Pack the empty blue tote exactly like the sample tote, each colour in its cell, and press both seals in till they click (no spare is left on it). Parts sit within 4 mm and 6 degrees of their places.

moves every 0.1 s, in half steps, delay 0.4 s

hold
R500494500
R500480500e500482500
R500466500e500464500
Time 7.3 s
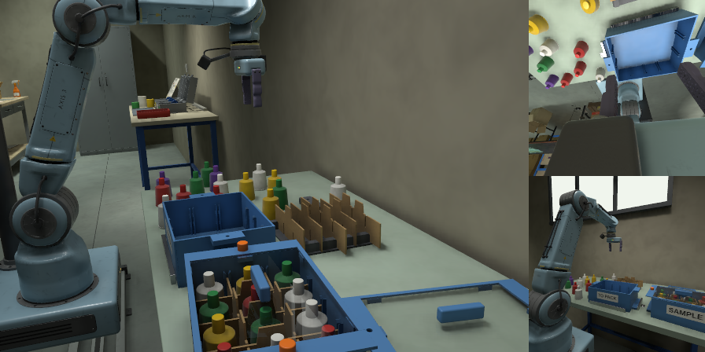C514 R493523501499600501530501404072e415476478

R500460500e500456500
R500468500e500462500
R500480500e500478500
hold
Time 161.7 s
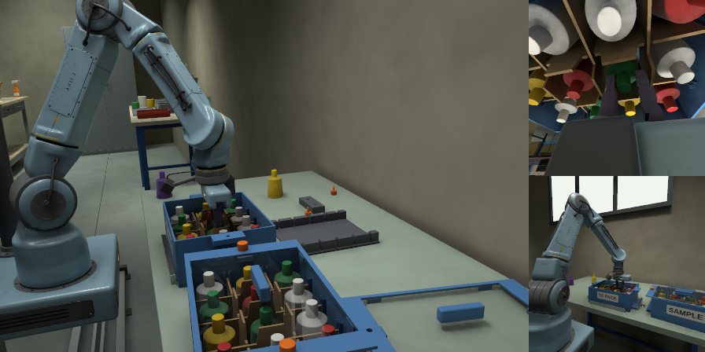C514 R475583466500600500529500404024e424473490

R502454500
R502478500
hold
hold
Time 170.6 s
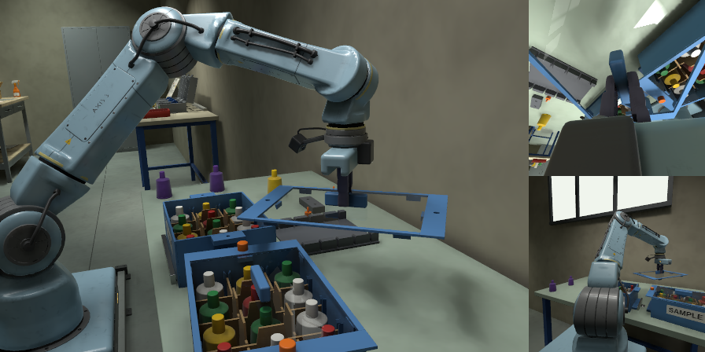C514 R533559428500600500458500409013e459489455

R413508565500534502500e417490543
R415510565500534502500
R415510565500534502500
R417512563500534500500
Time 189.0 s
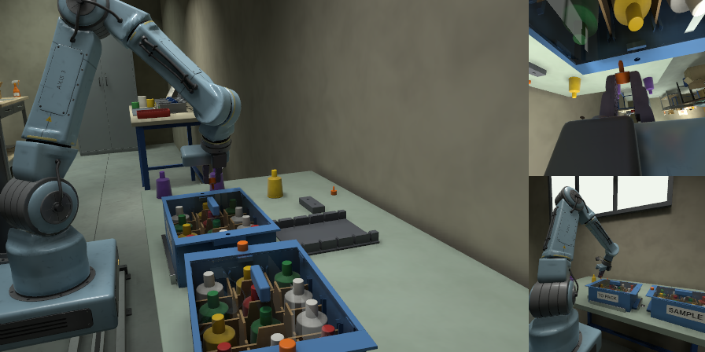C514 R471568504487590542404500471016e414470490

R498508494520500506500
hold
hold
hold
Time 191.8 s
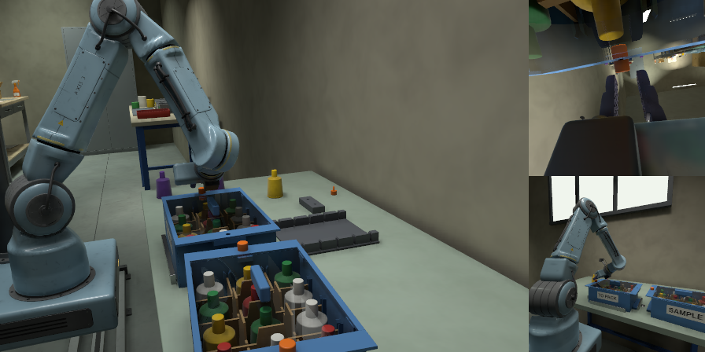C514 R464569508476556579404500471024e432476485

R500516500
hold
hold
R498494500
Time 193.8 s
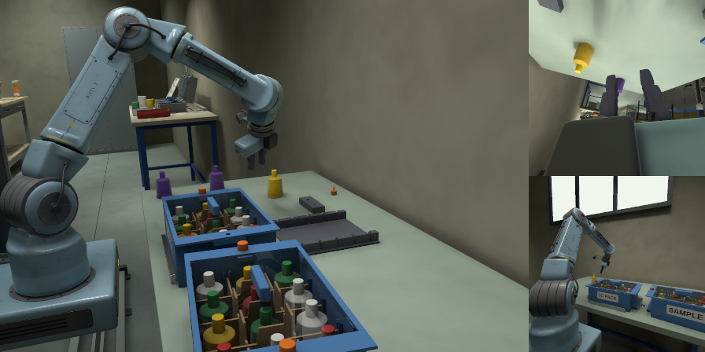C514 R500566536495592538434525430028e429483505

R585526563473476462500e525578562
R587526561473476462500
R585528563472474464500
R587528561471474464500
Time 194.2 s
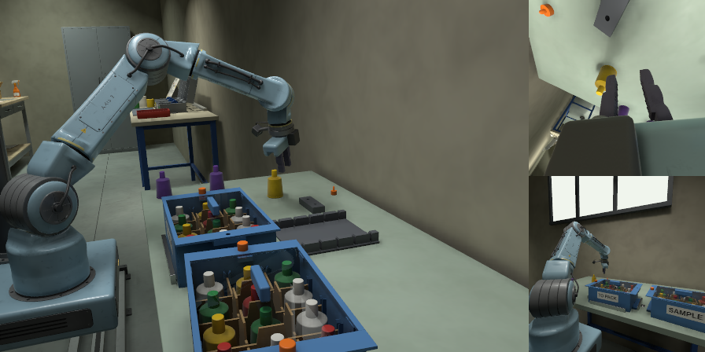C514 R516571548512597521452524415028e434496520

R585532559474476464500
R575548553478480468500
R561564543482482474500
R538562523488490484500
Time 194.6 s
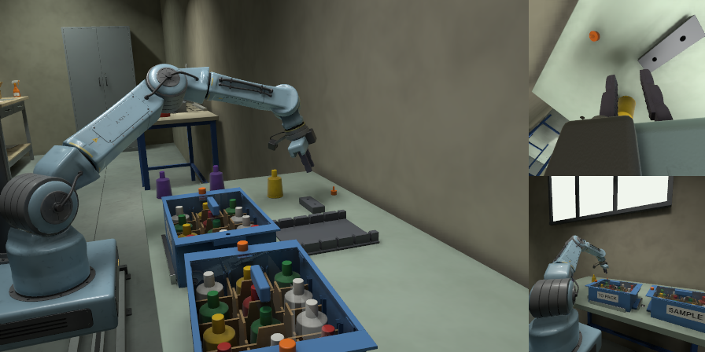C514 R536577563537593504478514403028e441514531

R516548508494496494500
R506528500
hold
hold
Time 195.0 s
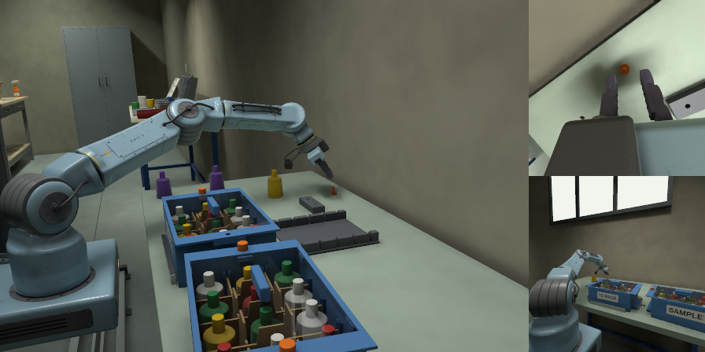C514 R551587574556583497494501400028e450536536

hold
R502512498
R502522498
R500530498
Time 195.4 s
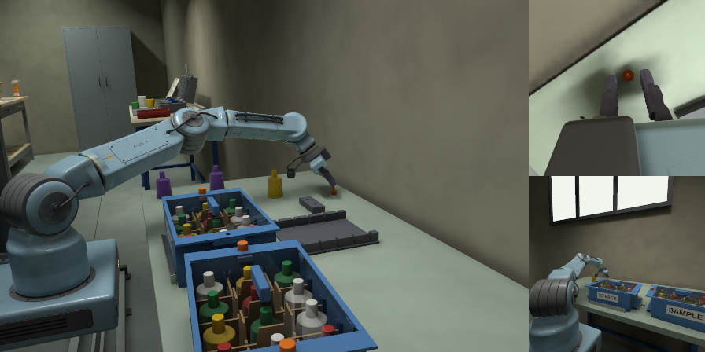C514 R552592574557582497495500400028e452542537

R500530498
R500522494
R500514490
R498504494
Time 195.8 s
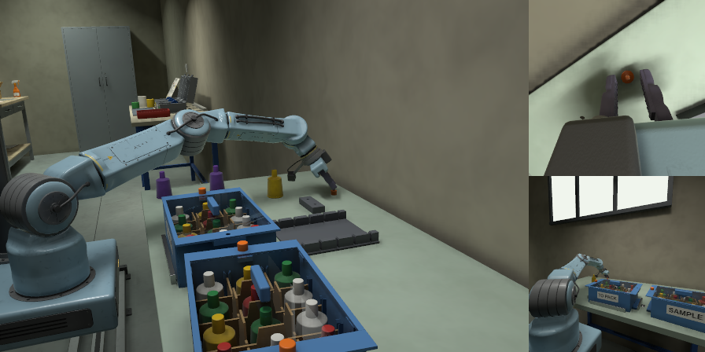C514 R552595574557582497495500400028e452543537

hold
hold
R500500500500500498472
hold
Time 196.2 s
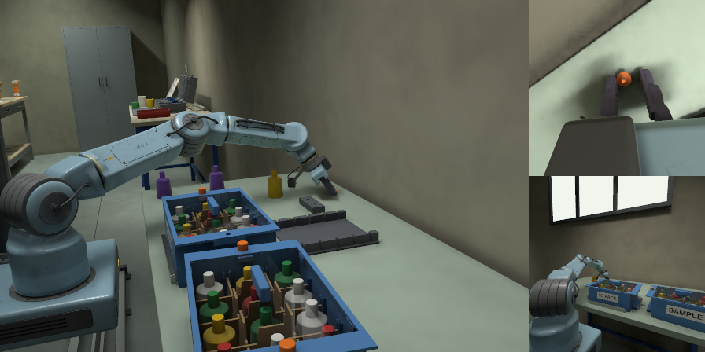C514 R552599573557582497495500400028e451544538

hold
hold
hold
hold
hold
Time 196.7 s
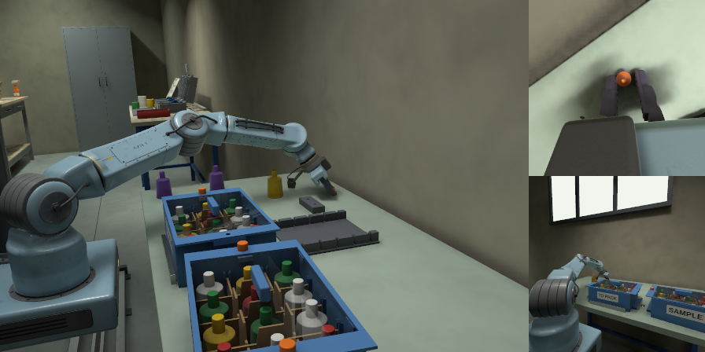C514 R552599573558582497495500400018e451544538

hold
R498480496502500502500
R496458486504502504500
R485442460508508512500
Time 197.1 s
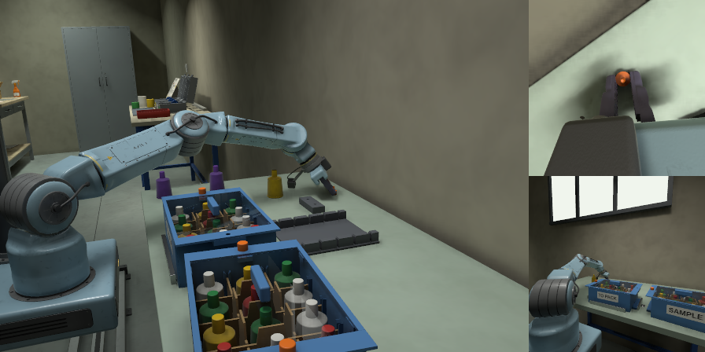C514 R552599573558582497495500400016e451544538

R475444434512514520500
R467450416518518524500e484404468
R461460407520518526500e485408462
R459472405520520528500e495414448
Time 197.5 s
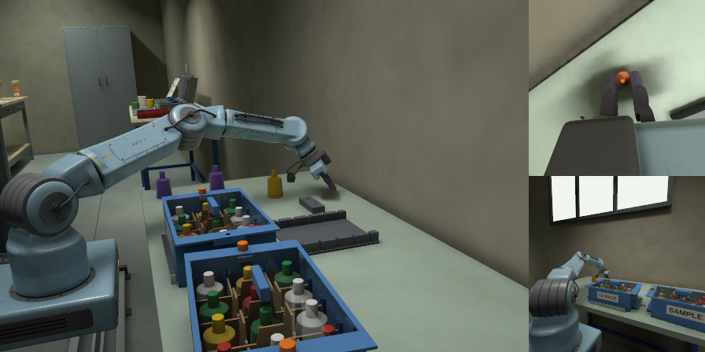C514 R551595572557582498494501400016e450539537

R461478403520520530500e503424440
R461480401522520530500
R459484401522520530500
R459484401520520530500
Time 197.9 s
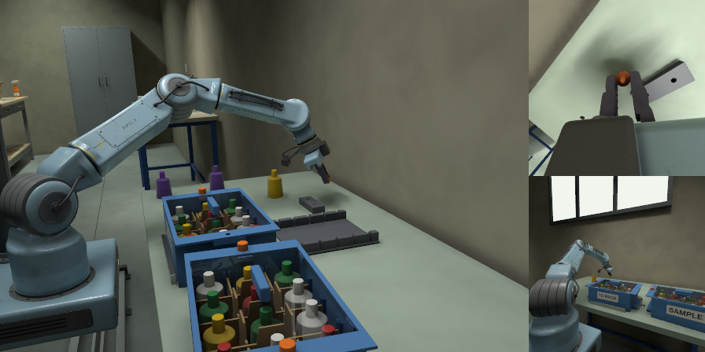C514 R544583552540591504479513403016e447520531

R459486403520520530500
R461486403522522530500
R461488401522522530500
R461486401522520530500
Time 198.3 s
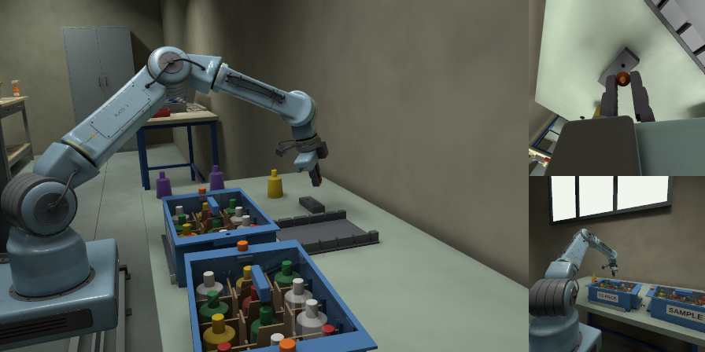C514 R535579531522597515461522411016e447504517

R461486401522520530500
R461486401522520530500
R461486401522520530500e517490434
R461486401522520530500
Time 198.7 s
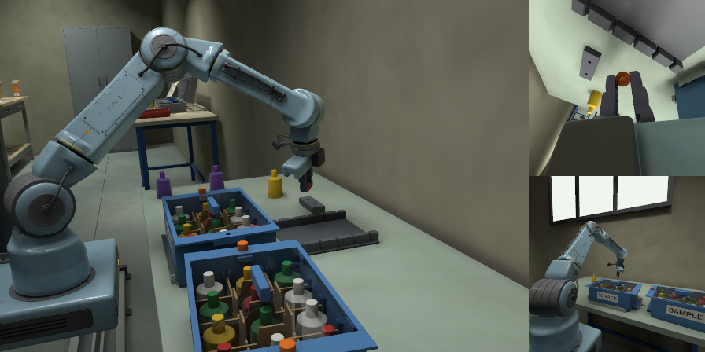C514 R526576510504596529442526422016e449494502

R461488403522520530500
R463486401522522530500
R463486401522522530500
R463488401522520530500
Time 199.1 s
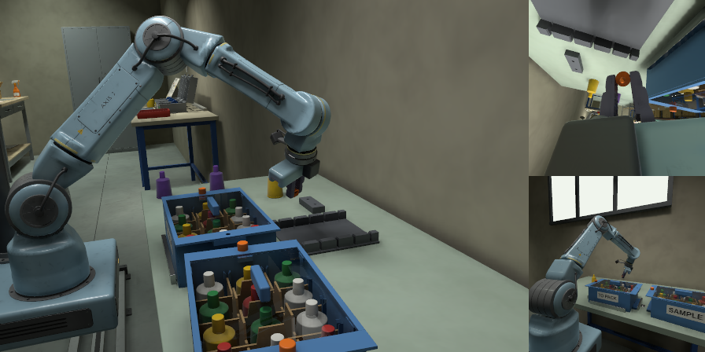C514 R518572489490589545426524436016e452490486

R463490401522520530500
R463494403522520530500
R465498408522518528500
R475506430516514520500
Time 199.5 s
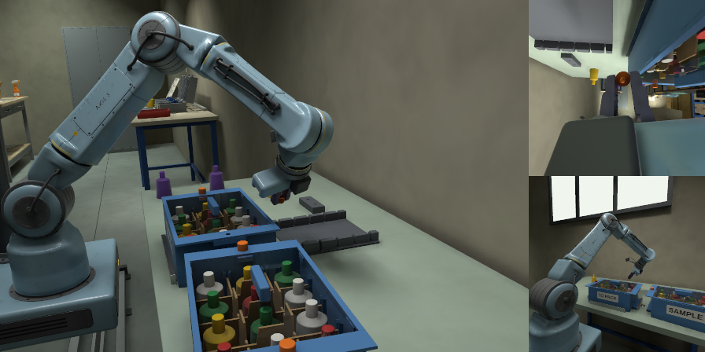C514 R510570471482579559415517451016e455489470

R483512454510510514500
R492510480
hold
hold
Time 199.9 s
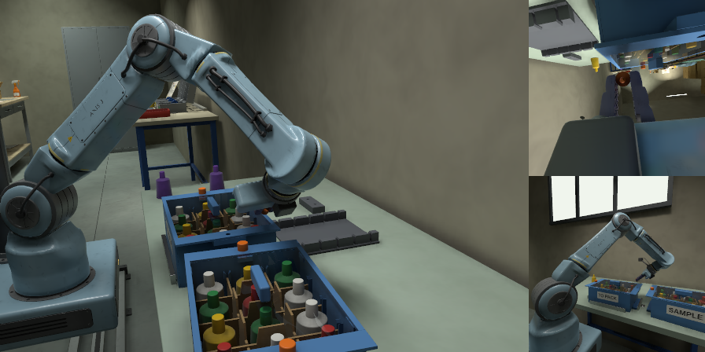C514 R502568450476563574406504466016e459493452

hold
R502506500
R502514502
R502518502
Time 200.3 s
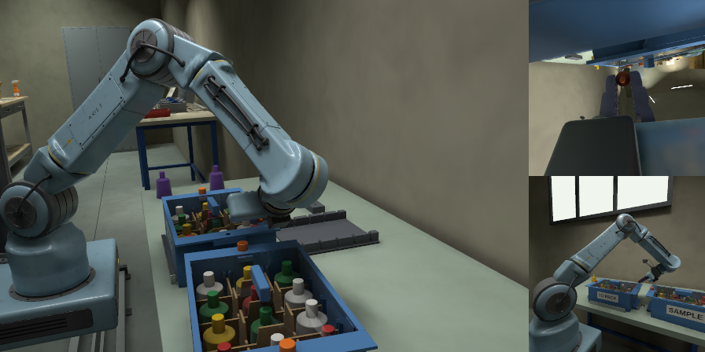C514 R500570444476558578405500470016e460495446

R500514500500500500512
R500508500
hold
hold
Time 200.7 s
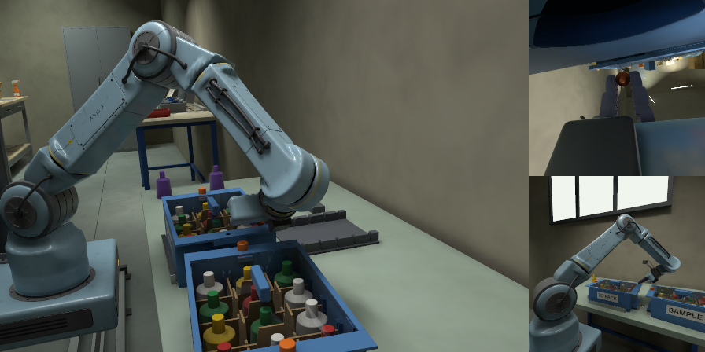C514 R501572444476558578405500470016e461496446

hold
R504494502498500500500
R506488502492500498500
R506490502480500494500
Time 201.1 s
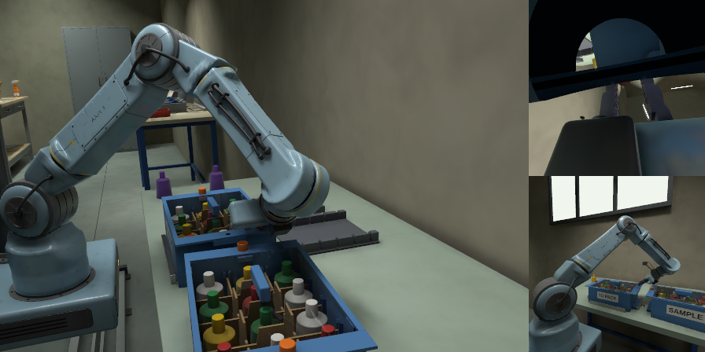C514 R501573444476558578405500470029e462497446

R502496502466500488500e483474562
R500498504450500485500
R500496504438500481500
R500494502434502479500
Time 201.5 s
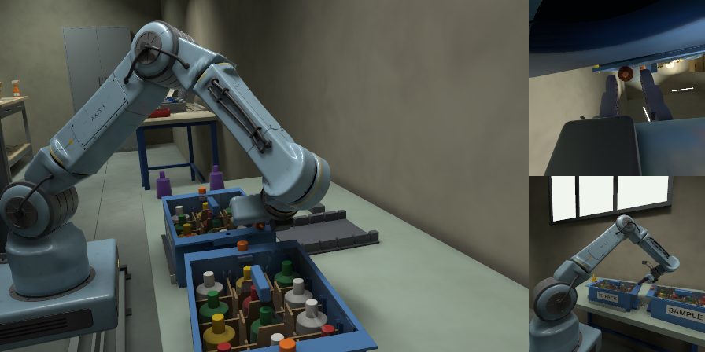C514 R501572444476562575405500470029e461496448

R502492500434502479500
R502494498436500481500
R502498500436500481500
R500502498434500481500e449490587
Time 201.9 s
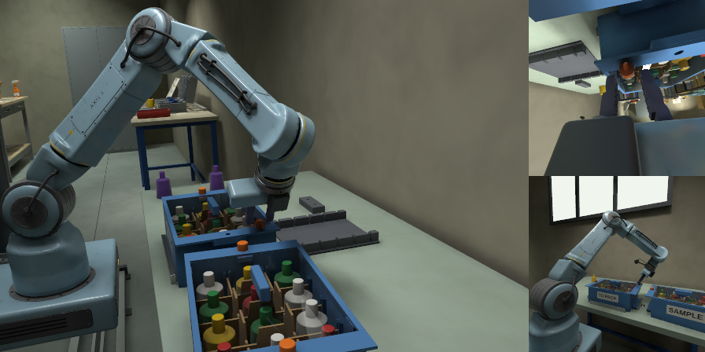C514 R502571445486588546405500470029e455489464

R500502498430500479500e447492577
R502502498432500479500e459506583
R502500502440500483500
R502498504454500487500
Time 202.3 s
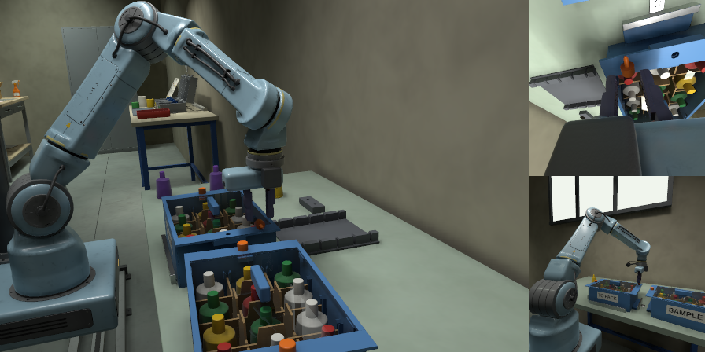C514 R502571444498600506404500471029e444483484

R500498502468500490500
R498500498480500494500
R500500500
hold
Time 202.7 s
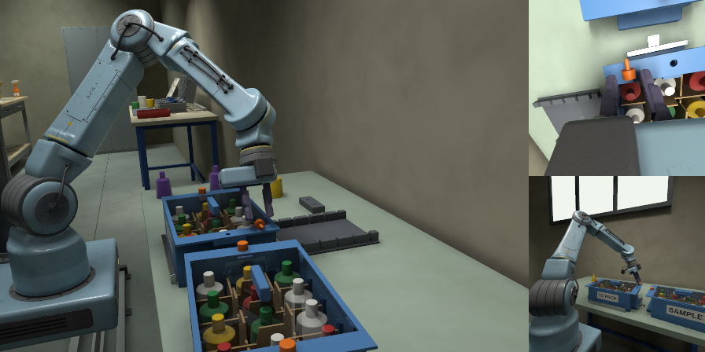C514 R502571444513588455404500471029e435485503

hold
hold
R498512500
R496522498
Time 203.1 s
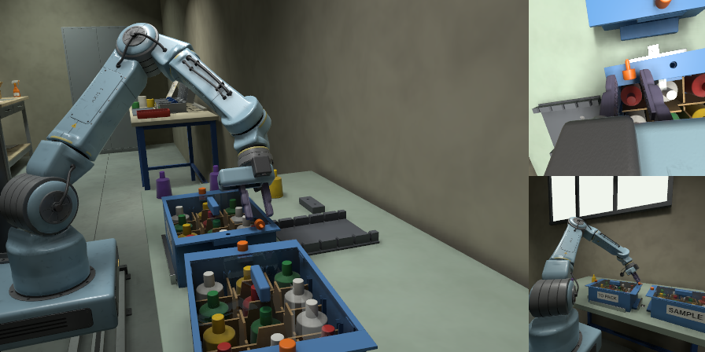C514 R502570444517582445404500471029e434491514

R492522496
R490514496
hold
R498502500
R500500502500500500472
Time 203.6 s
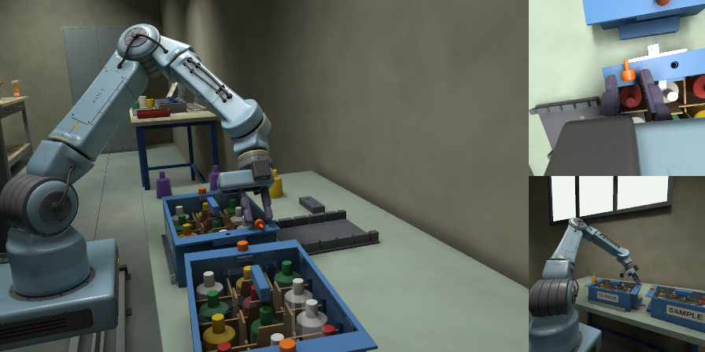C514 R501573444516582445404500471029e435491514

hold
R500500500
hold
hold
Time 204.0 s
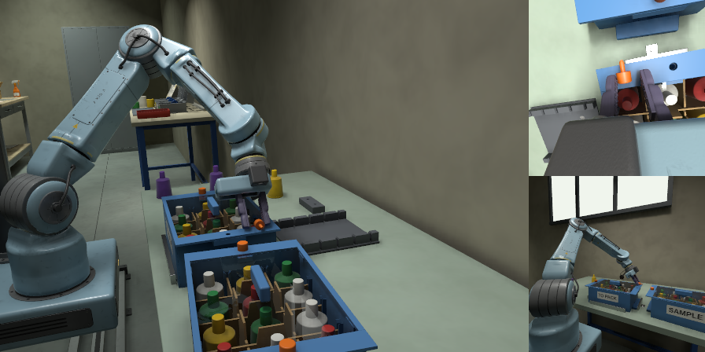C514 R500575444516582445404500471029e435492514

hold
hold
hold
R500486500504498504500
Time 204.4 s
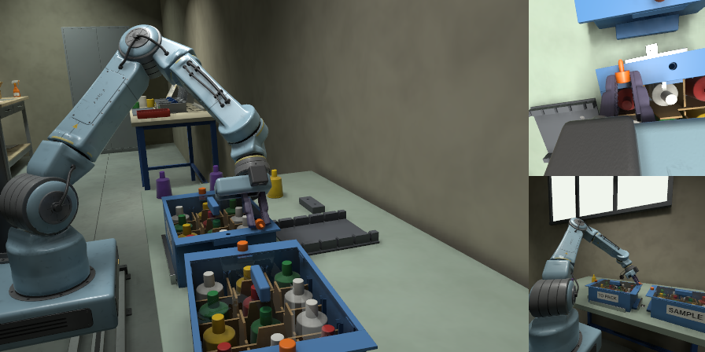C514 R500575444516582445404500471017e435492514

R498472500510494510500
R494476498520484522500
R494486500530476534500
R492492498539474539500
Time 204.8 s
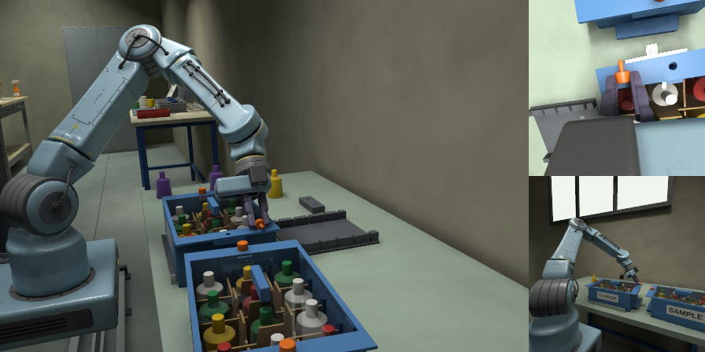C514 R500574444516582445404500471016e435492514

R490494500541472543500
R490498500541470543500
R490502502541470543500
R488502500541472543500
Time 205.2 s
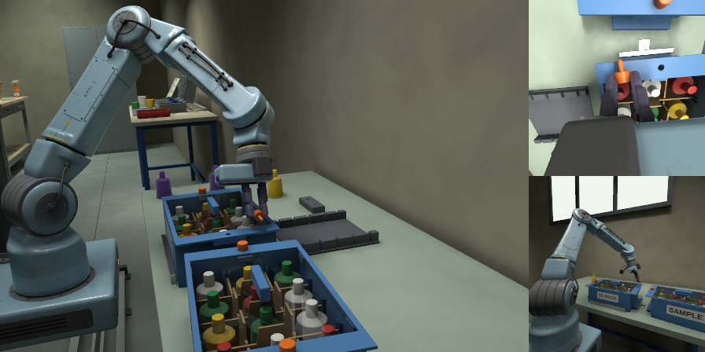C514 R499570444508591459409490460016e434483501

R488502498541472543500
R488500498543470543500
R488500498543470543500
R488500498541472543500
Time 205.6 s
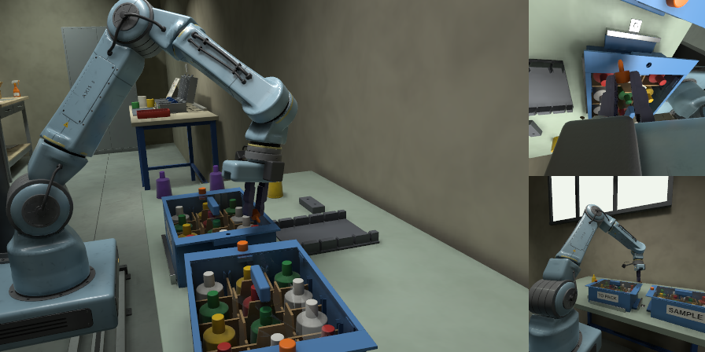C514 R497569444480597490428478434016e441481483

R488498498539472543500
R490498496539472541500
R492498496535474538500
R494498496526482530500
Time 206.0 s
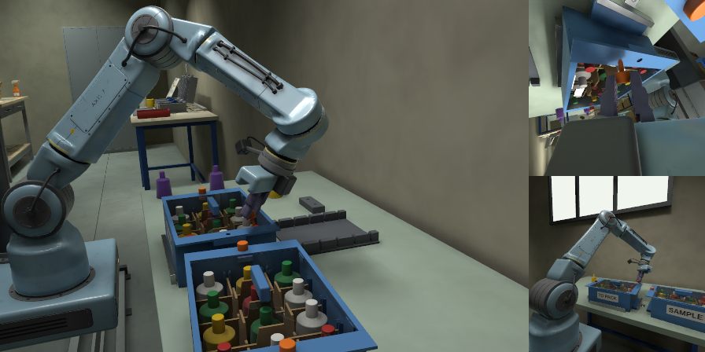C514 R494569444453588509449481416016e453487471

R494498498516488520500
R496500500508494508500
hold
hold
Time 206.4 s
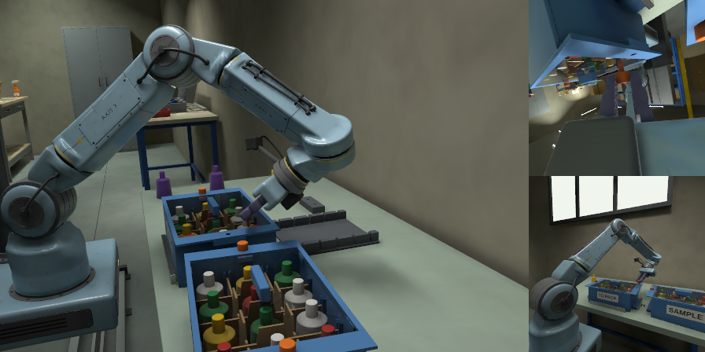C514 R492568443425563518473496404016e463496461

hold
R484502494500500504500
R468504488502500506500
R462504489502500506500
R466504490500500506500
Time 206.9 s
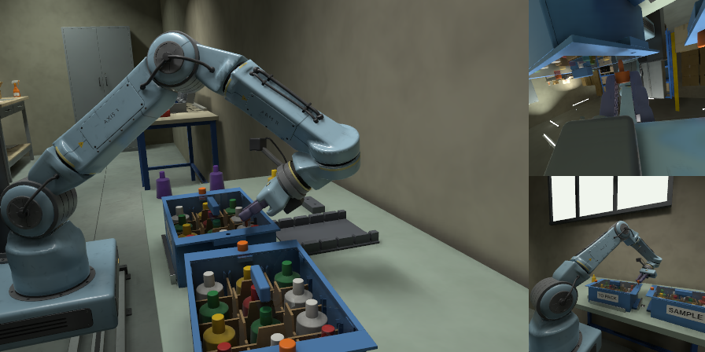C514 R492568443421558519477500403016e465499458

R480512494
R494518498
R500520502
R500518500
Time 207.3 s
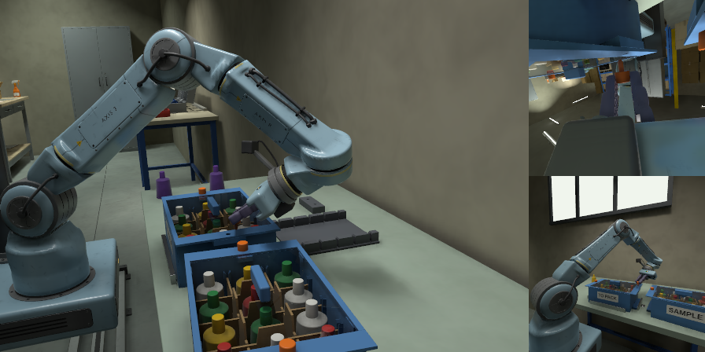C514 R486569441419555520477501403016e464497457

hold
R502504500
hold
hold
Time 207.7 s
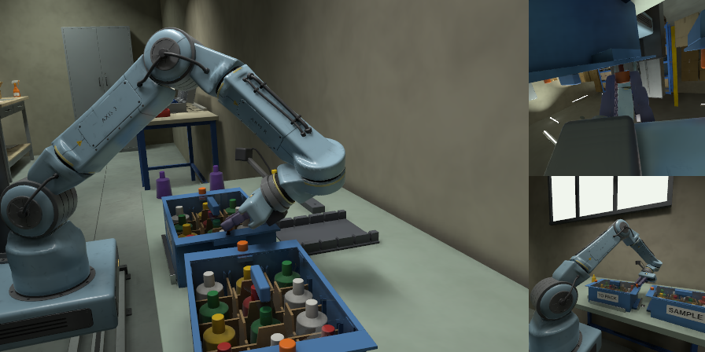C514 R483571440418554519477500403016e464498458

R500500500
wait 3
R500500500500500500510
R500500500500500500508
hold
hold
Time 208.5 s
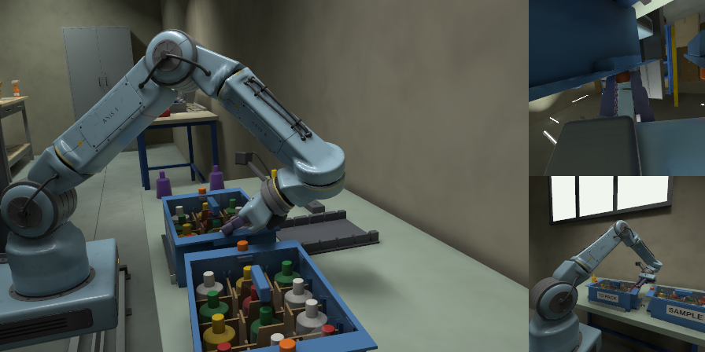C514 R483573440418554519477500403016e465498458

R502496500
R502486502
R500480498
R496484488
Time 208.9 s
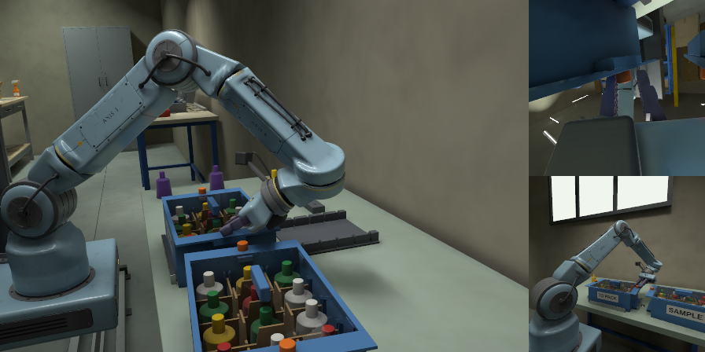C514 R483573440418554519477500403024e465498458

R496494480
R498506486
R498512496
R500514500
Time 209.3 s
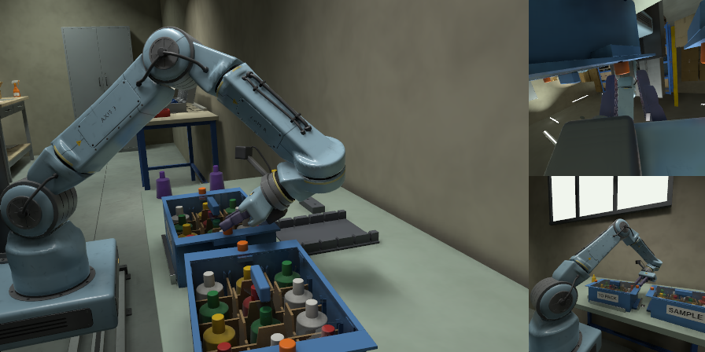C514 R483570440418554519477500403024e463497457

R500518500
hold
hold
R498500500
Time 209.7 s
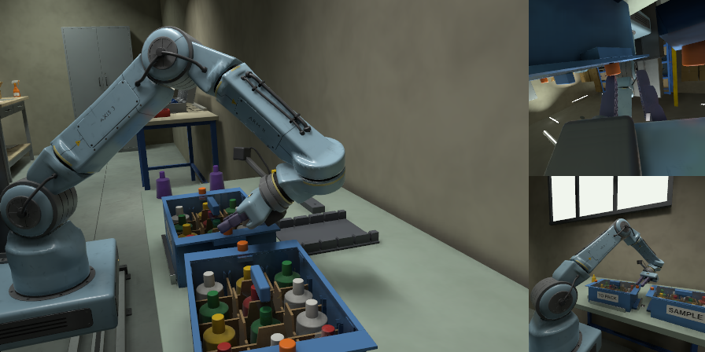C514 R483571438418554519477500403024e463497456

R500482500
R506456498
R514438496500500498536
R520434496
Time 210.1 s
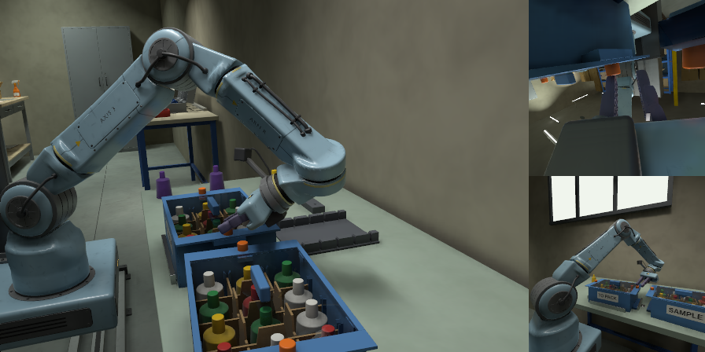C514 R483571438418553520477500403024e464498456

R522430496
R518444496e485490464
R510468498e483492448
R504488498e489496462
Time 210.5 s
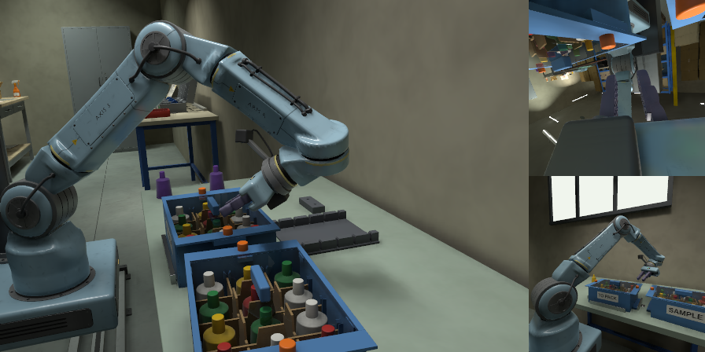C514 R485561437418554519477500403029e461495455

R500496500500500500500e496498486
R500500502
hold
hold
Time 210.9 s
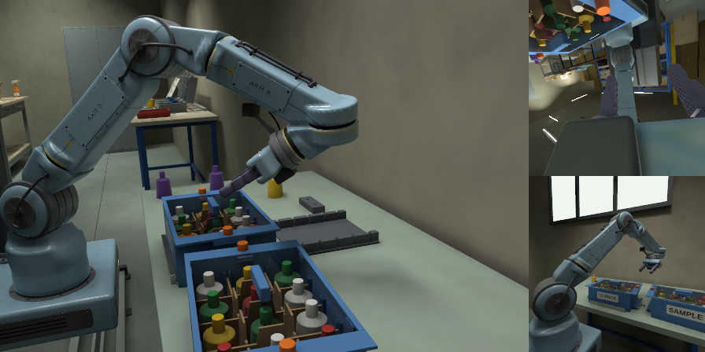C514 R488551436418554519477500403060e457492447

hold
hold
hold
hold
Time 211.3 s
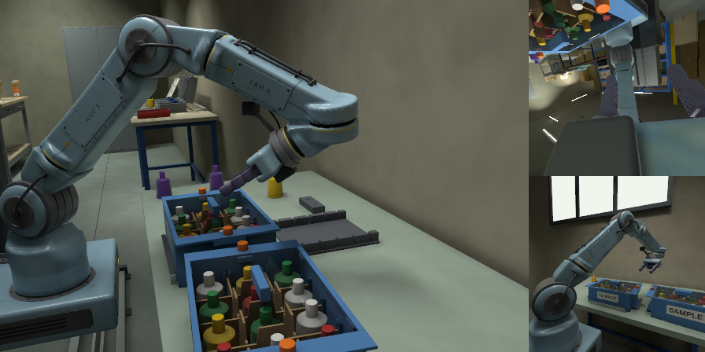C514 R488551436418554519477500403060e457492446

hold
hold
hold
hold
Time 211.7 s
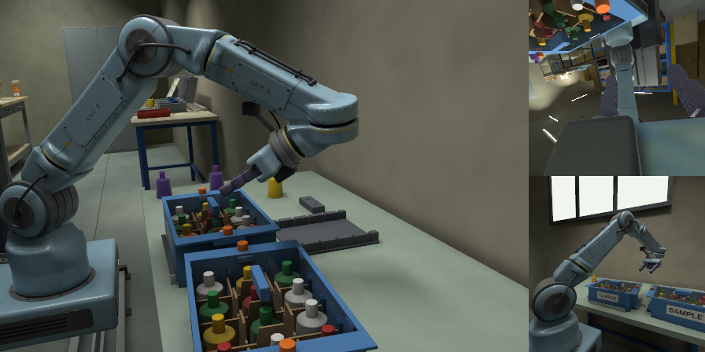C514 R488551436418554519477500403060e457492446

hold
hold
hold
hold
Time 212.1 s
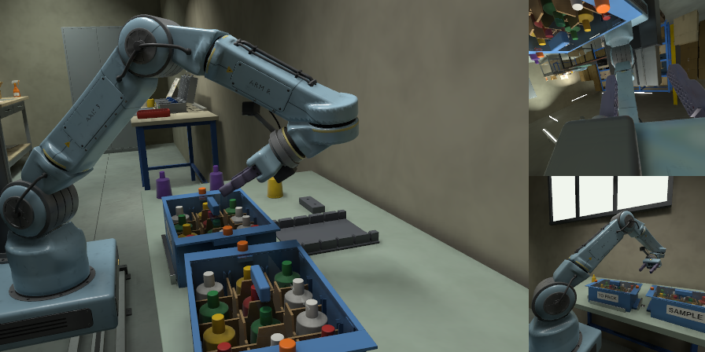C514 R488551436418554519477500403060e457492446

done
